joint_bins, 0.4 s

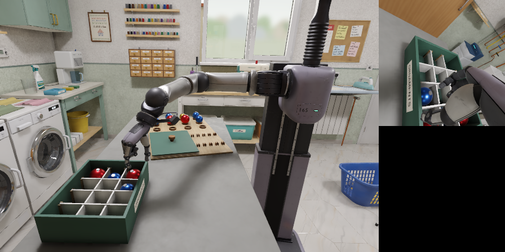R joints 97 94 80 79 -102 -50 26, 449 -580 1000, 4 5 -100, 82 -57 1, 33, tips 13 7 105, 13 69 106, 5 36 62, -8 34 55. Torso joints 825. Base. Camera 973 -347 1315, -93 -14 -34, -15 99 2

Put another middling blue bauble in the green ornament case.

117 181 136 209 129 131 107 106 128 128 128 128 128 128 128 128 128 128 128 128 128 128 128 128
